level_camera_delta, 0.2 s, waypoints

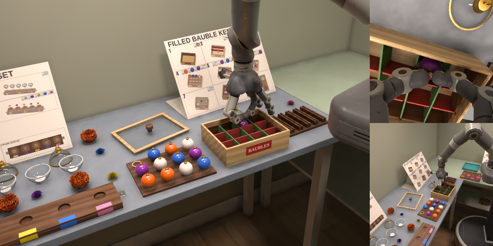R 153 592 1052, 0 100 0, 79 0 62, 2, tips 0 -15 158, 30 114 166, 0 11 160, -30 106 170. Base. Camera 1455, -3 49 87, 100 7 0

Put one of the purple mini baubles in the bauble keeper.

R500504500499499501498t500503498i500501500m500495497r500500500 B500500500
